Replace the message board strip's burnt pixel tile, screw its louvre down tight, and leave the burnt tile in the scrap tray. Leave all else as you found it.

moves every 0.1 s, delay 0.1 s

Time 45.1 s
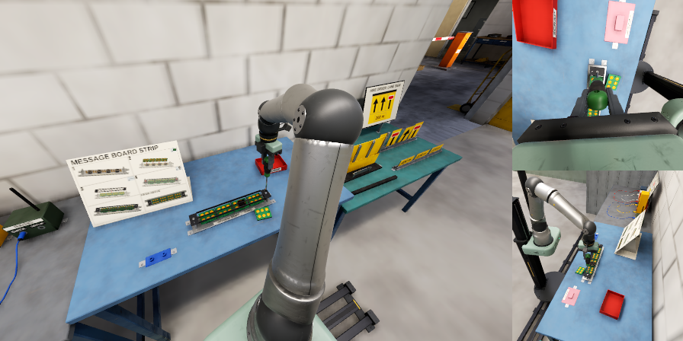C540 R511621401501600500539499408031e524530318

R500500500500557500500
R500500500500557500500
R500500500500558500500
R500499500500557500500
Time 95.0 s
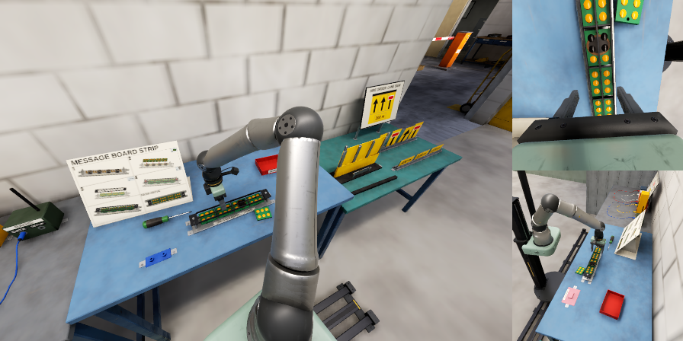C540 R466656382504600502541500409072e528546339

R516500503
R505500501
R500500500500500500500
hold
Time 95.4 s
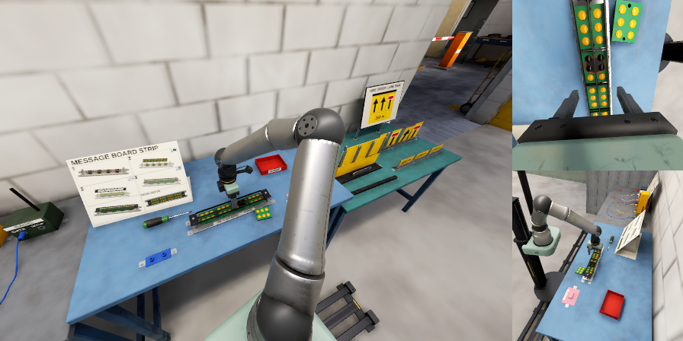C540 R472656383500600500541500409072e532546338

R500501500
R499508500
R499515501
R499517501
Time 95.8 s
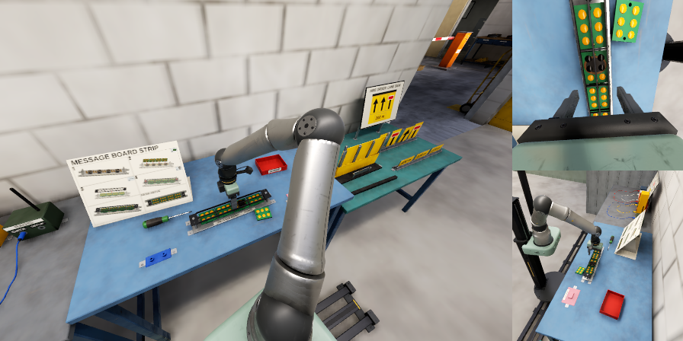C540 R472658383500600500541500409072e532548340

R500514501500499500500
R500511500
R500509500
R500505500
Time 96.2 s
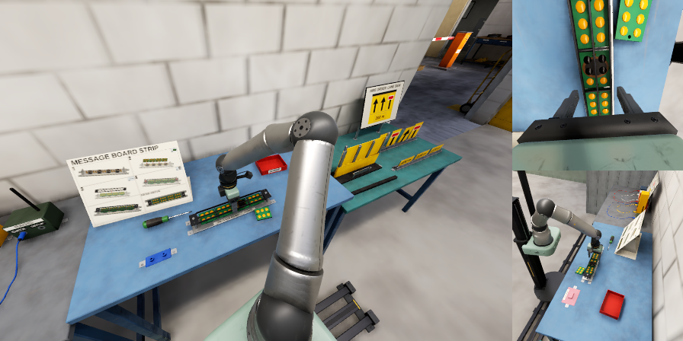C540 R472664383500600500542500409072e531550343

hold
hold
R500500500500500500460
R500500500500500500460
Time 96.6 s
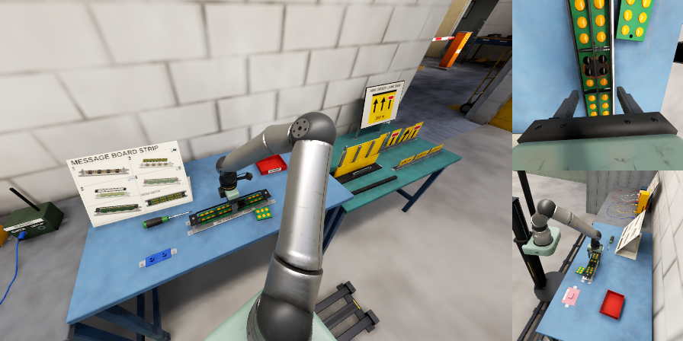C540 R472665383500600500542500409069e531550343

R500500500500500500460
R500500500500500500490
R500500500500500500490
R500500500500500500490
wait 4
R500494500
R500488500e505497495
